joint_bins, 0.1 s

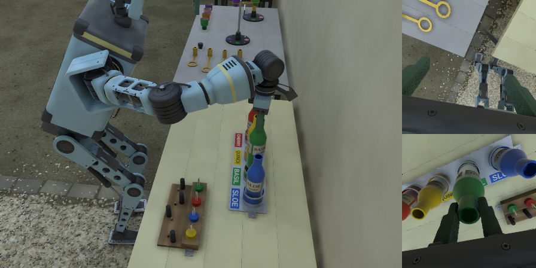R joints 134 49 -89 66 -86 105 -142, 594 -419 258, -1 0 -100, -34 -94 1, 28. L joints 15 135 34 103 135 -92 33, 422 327 379, 0 0 -100, 0 -100 0, 110. Torso joints 374. Base. Camera 347 -1322 945, 5 78 -63, 100 -6 1

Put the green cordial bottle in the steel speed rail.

125 129 128 130 127 125 129 52 128 128 128 128 128 128 128 255 128 128 128 128
